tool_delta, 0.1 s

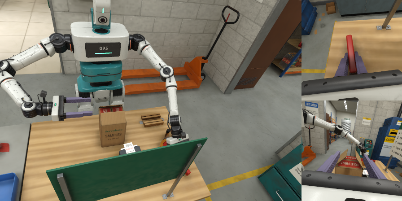R -198 701 659, 95 6 29, 29 1 -96, 84. L 345 969 540, 29 77 -57, -89 0 -45, 22. Base. Camera 1793, 11 67 73, 99 -17 0

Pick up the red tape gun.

L506500488500500500478 B500500500
